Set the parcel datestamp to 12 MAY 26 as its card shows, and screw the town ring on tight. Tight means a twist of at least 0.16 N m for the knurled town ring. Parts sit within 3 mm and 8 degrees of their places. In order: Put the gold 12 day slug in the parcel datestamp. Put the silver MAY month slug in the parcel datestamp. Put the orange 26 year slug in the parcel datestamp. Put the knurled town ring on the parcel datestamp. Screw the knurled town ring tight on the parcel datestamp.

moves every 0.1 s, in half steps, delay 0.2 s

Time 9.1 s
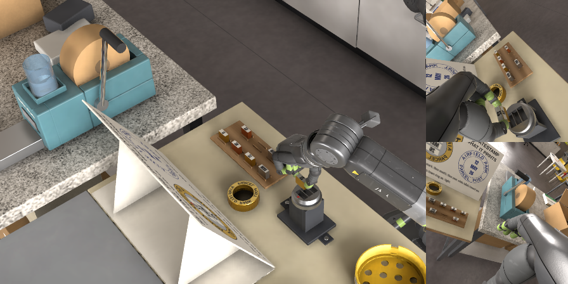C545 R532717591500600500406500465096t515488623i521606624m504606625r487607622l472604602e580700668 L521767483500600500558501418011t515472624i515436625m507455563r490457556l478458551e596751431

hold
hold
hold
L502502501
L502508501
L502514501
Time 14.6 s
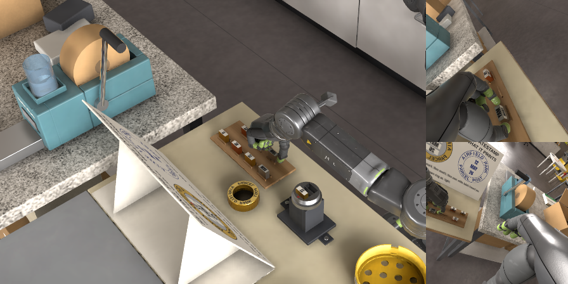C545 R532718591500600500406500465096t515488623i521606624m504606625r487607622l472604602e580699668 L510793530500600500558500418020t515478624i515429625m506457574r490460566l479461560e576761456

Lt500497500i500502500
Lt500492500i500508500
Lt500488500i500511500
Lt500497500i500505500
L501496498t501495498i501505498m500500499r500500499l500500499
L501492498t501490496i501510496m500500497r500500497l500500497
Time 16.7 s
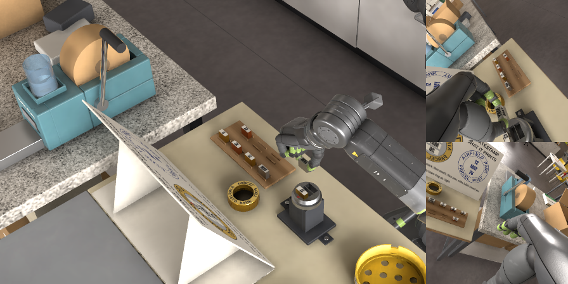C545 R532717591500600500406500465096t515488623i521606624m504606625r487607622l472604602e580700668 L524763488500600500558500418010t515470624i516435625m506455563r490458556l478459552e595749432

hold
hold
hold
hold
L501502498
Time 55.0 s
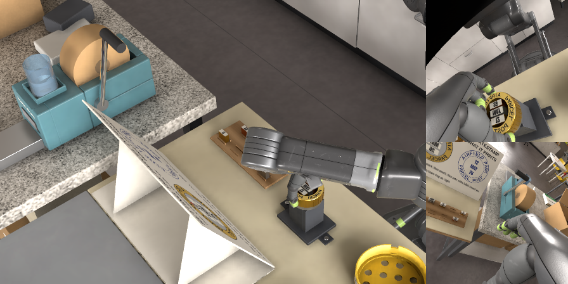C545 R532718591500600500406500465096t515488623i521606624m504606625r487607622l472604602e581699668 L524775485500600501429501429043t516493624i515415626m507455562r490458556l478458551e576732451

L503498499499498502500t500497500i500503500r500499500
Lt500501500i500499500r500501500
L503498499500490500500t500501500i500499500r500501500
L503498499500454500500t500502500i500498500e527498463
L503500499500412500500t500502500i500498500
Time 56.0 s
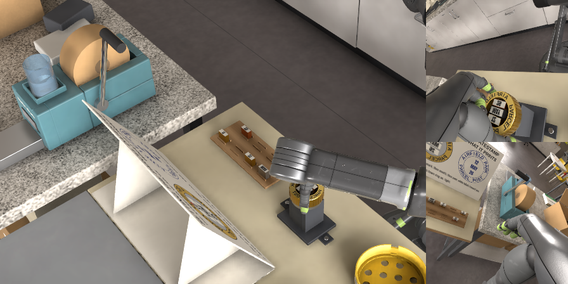C545 R532718591500600500406500465096t515488623i521606624m504606625r487607622l472604602e581700668 L524775484501600499502499400055t516501624i515406626m507457567r490460559l478460554e594731432

L502496501501398503500r500500502l500501504
L502496501501406503500m500499502r500500502e543430493
L502500501501414503500r500500502
L503498499501418503500r500500502
L503496499501418503500r500500502
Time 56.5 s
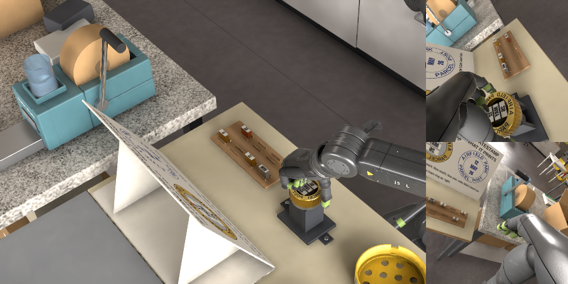C545 R532717591500600500406500465096t515488623i521606624m504606625r487607622l472604602e581699668 L524775485501600499574499432055t515501624i515406626m506457573r490460564l478461559e606720427

L502496501500416500500e486470520
L500498500500414500500
L498500499500404500500
L498498499499392502500e443460559
L500498500499384502500
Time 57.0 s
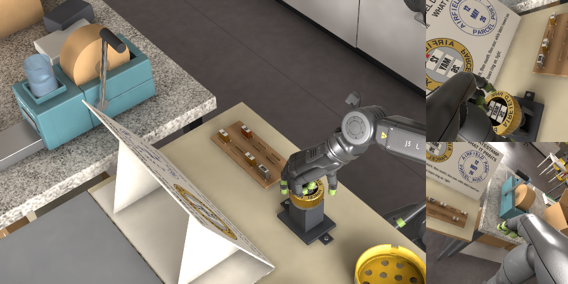C545 R532718591500600500406500465096t515488623i521606624m504606625r487607622l472604602e581699668 L524775485501600500600499496055t515501624i515406626m507456574r490460566l478461559e605710431

L500496500500380500500e423468588
L502498501500378500500
L502498501498380499500
L503500499499378497500e433506586
L503500499501378498500
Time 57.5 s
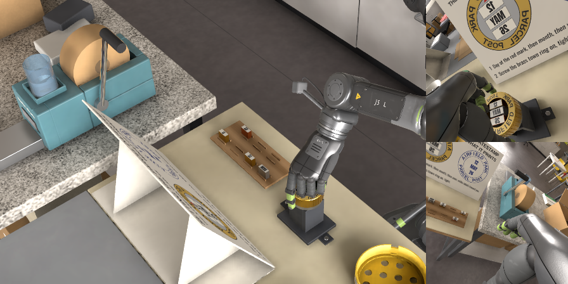C545 R532717591500600500406500465096t515488623i521606624m504606625r487607622l472604602e581699668 L524775485499600500552500585055t515501624i515406626m507456574r490460566l478461559e586702452

L504500500501378498500
L504500501501378498500
L502498501501408498500
L502498501501454498500
L503498499500488500500
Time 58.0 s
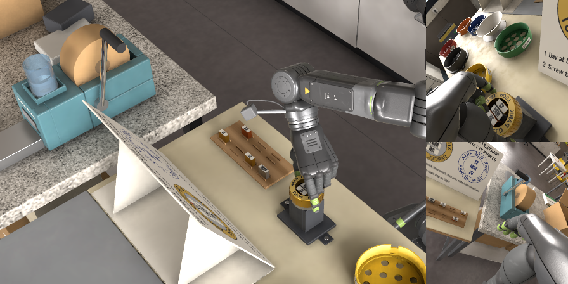C545 R532718591500600500406500465096t515488623i521606624m504606625r487607622l472604602e581699668 L524775485500600500454500589055t515501624i515406626m507456574r490460566l478461559e574709467

hold
hold
Lt500496500i500503500
Lt500490500i500509500
Lt500487500i500512500
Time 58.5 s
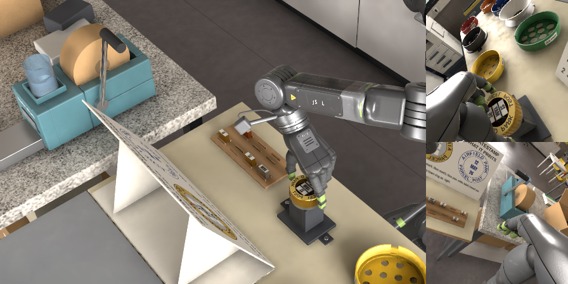C545 R532717591500600500406500465096t515488623i521606624m504606625r487607622l472604602e581699668 L524775485500600500445500583055t515501624i515406626m507456574r490460566l478461559e574710467

L503498499500510500500t500488500i500511500e504492500
L503498499500546500500t500495500i500506500r500500499e515478489
L503498499500586500500t500484500i501516500m500500497r500500497l501499498
L503498499500610500500t501473497i502527497
L503498499500616500500t502472497i503528497m500500497r500500497l501499497e548472441
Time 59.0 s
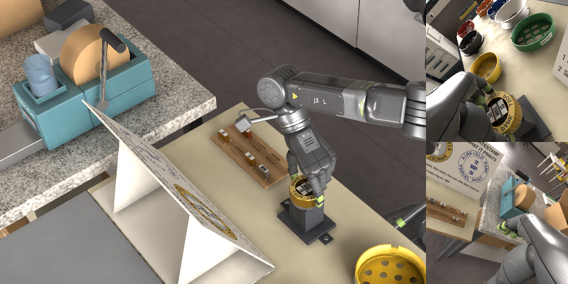C545 R532718591500600500406500465096t515488623i521606624m504606625r487607622l472604602e581699668 L524775485500600500462501592044t515493624i515412625m507456574r490460566l478461559e577707465

L503498499500618500500t502470495i503530495m500500497r500500497
L503498499500618500500m500500497r500500497l500500498e562484428
L503498499502616501500m500500497r500500497l500500498
L503498499500616500500i503530496m500500497r500500497l500500498e572510418
L503498499500616500500
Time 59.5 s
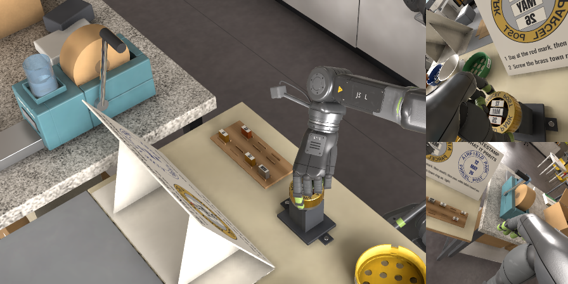C545 R532717591500600500406500465096t515488623i521606624m504606625r487607622l472604602e581699668 L524775485500600500557500582042t515492624i515414625m507456568r490460561l479460555e590702447

L502498501500614500500m500500497r500499498l500499498e569532428
L502500501502606501500
L502500501502596501500
L501500498502590501500m500499498r499499498l500499498
L500500500500586500500
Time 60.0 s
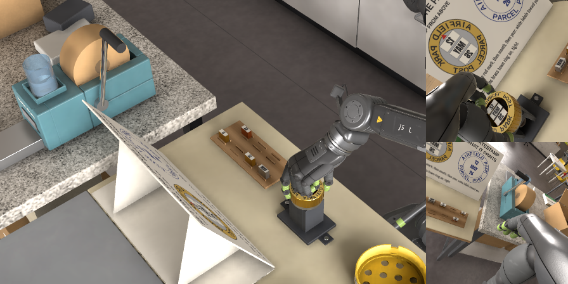C545 R532717591500600500406500465096t515488623i521606624m504606625r487607622l472604602e581700668 L524775485500600500600500502042t514491624i515413625m507456564r490459558l478459552e605710431

L500498500500584500500
L502500501500584500500r500498499
L502500501500586500500
L502500501500592500500
L502500501499602497500
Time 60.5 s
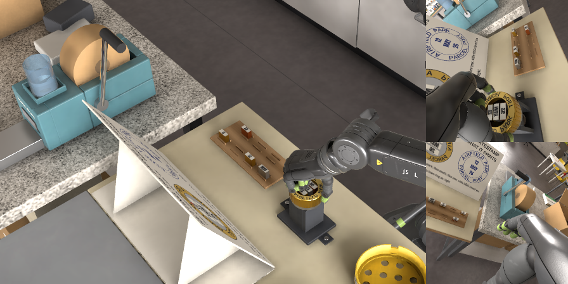C545 R532717591500600500406500465096t515488623i521606624m504606625r487607622l472604602e581700668 L524775485499600500577501436042t514492624i515414625m507455563r490458556l478458551e606722426

L502500501501612498500e429540539
L502500501500616500500
L502500501500618500500
L502500501498620499500e411504586
L502498501498614499500
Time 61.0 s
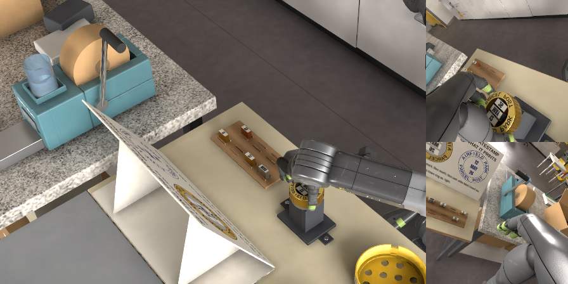C545 R532718591500600500406500465096t515488623i521606624m504606625r487607622l472604602e581700668 L524775485500600501498501400042t515492624i515414625m507455563r490457556l478458551e589732436

L504498501498578499500
L504498500498536499500t495470495
Lt489469495i505528496
Lt487469495
hold
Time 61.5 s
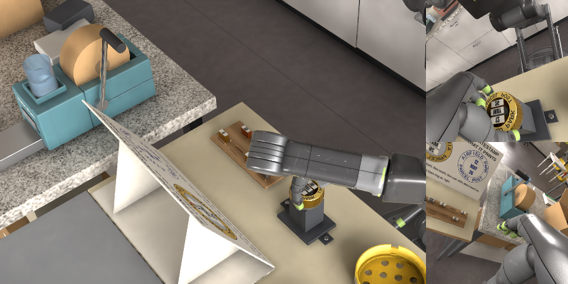C545 R532718591500600500406500465096t515488623i521606624m504606625r487607622l472604602e581699668 L524775485500600501439501421042t525492624i513415625m507455563r490457556l478458551e579732448

Lt493483499i504516499
Lt500499500i500502500
Lt501501500i500499500
Lt501501500i500499500
Lt500501500i500498500
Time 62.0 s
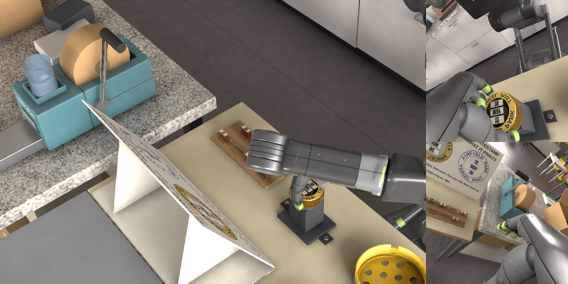C545 R532718591500600500406500465096t515488623i521606624m504606625r487607622l472604602e581699668 L524775485500600500439501421044t524493624i512414625m507455563r490457556l478458551e578732448

L503498499t500502500i500498500
Lt497508500i501492500m500501504r500501502l500501501
Lt494512500i502488500m500501506r500502506l501502505
L503498499500488500500t493510500m500500507r500501505l500501504
L503498499500460500500t494505500m500500506r500501503l500500505
L503498497500434500500t496501500i501499500m500500505r500502504l500501504e547498445
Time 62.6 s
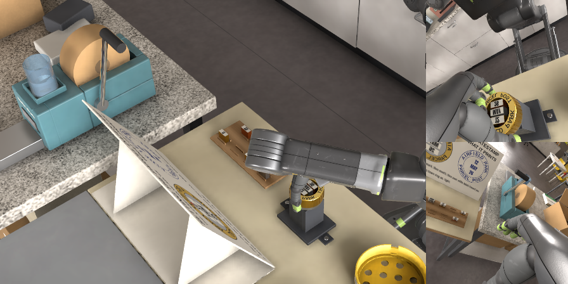C545 R532718591500600500406500465096t515488623i521606624m504606625r487607622l472604602e581699668 L524775485500600500438500421060t521504624i514402625m507456567r490459559l478460554e579732448

L503498497501420503500l501501504
L503496497501418503500m500500502r500501503
L503496499502420501500r500500502e564488445
L504484501500428500500
L504460501500442500500r500499501
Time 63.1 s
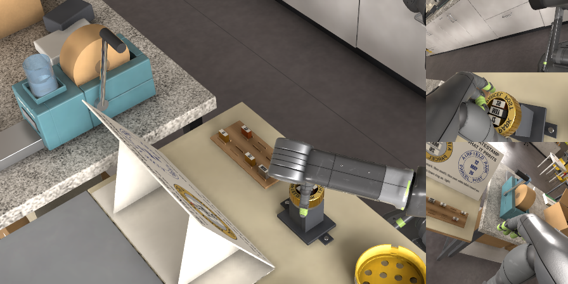C545 R532717591500600500406500465096t515488623i521606624m504606625r487607622l472604602e581700668 L524775485500600500484500401064t516507624i515400625m507456573r490461564l479461559e588732437

L515434501501454503500r500499501
L535418505501460503500
L559416508500462500500
L577424511500462500500e578452470
L584438511500462500500e581456473
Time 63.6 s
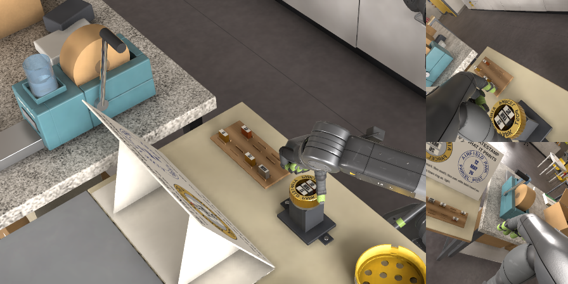C545 R532718591500600500406500465096t515488623i521606624m504606625r487607622l472604602e581699668 L528763486500600500535500406064t516507624i515400625m507456574r490460566l479461559e604722427

L583448513500462500500e580464477
L565460510500468500500e562478483
L535478505e533486493
hold
L498500499501500498500
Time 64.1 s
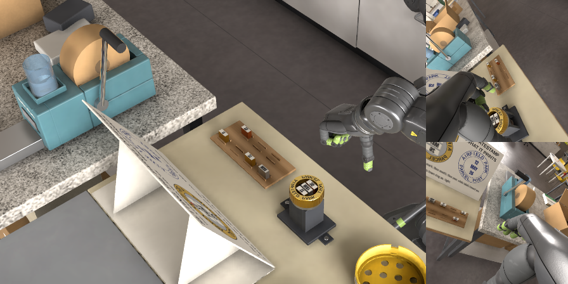C545 R532717591500600500406500465096t515488623i521606624m504606625r487607622l472604602e581699668 L545750488499600499560500420064t516507624i515400625m507456574r490460566l479461559e619715423

hold
hold
hold
hold
hold
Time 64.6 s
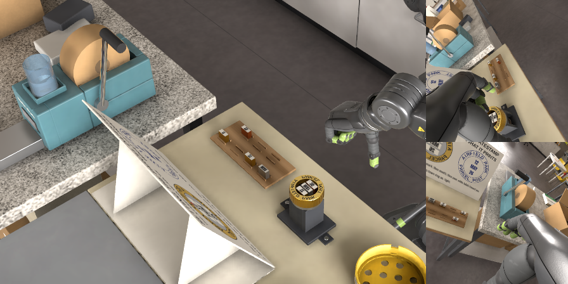C545 R532718591500600500406500465096t515488623i521606624m504606625r487607622l472604602e581699668 L546749488500600500562500421064t516507624i515400625m507456574r490460566l479461559e620714422

hold
hold
hold
hold
hold
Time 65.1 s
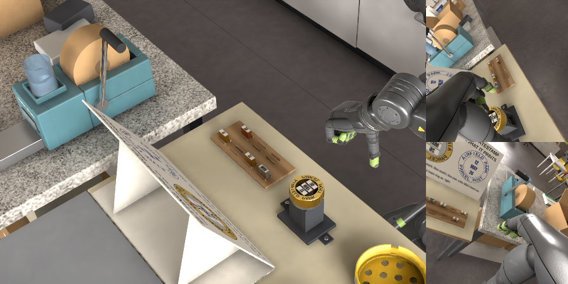C545 R532717591500600500406500465096t515488623i521606624m504606625r487607622l472604602e581699668 L546749488500600500562500421064t516507624i515400625m507456574r490460566l479461559e620714422

hold
hold
hold
hold
hold
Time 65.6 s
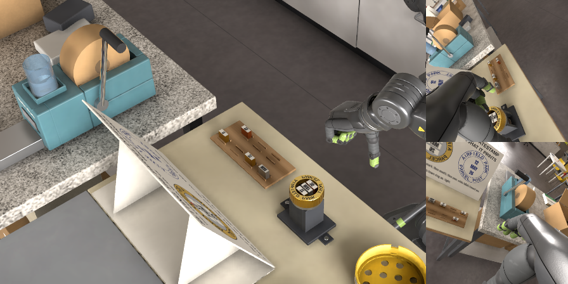C545 R532717591500600500406500465096t515488623i521606624m504606625r487607622l472604602e581699668 L546749488500600500562500421064t516507624i515400625m507456574r490460566l479461559e620714422

done
